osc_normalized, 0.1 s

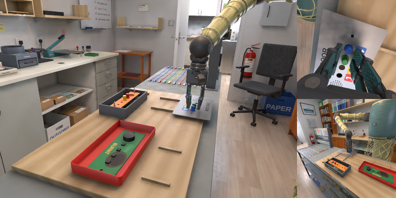R 578 -92 60, 0 0 -100, 95 32 0, 31. Camera 235 671 367, 57 -74 -34, -78 -62 3

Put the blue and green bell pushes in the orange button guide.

[0.000, 0.000, 0.000, 0.000, 0.000, 0.000, 0.46]
